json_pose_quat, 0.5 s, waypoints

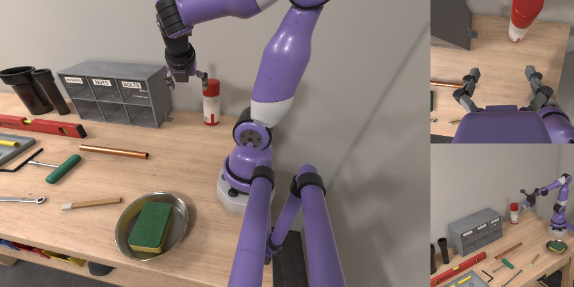R 197 -180 204, 9 -54 -84, -99 -16 0, 82. Camera 17 316 418, 15 -76 -63, -98 -20 0
{"arm": {"position": [0.197, -0.180, 0.204], "rotation": [0.183, 0.730, -0.620, 0.219], "gripper": 0.082}}

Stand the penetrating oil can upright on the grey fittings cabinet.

{"arm": {"position": [0.154, -0.296, 0.193], "rotation": [0.220, 0.744, -0.559, 0.294]}}
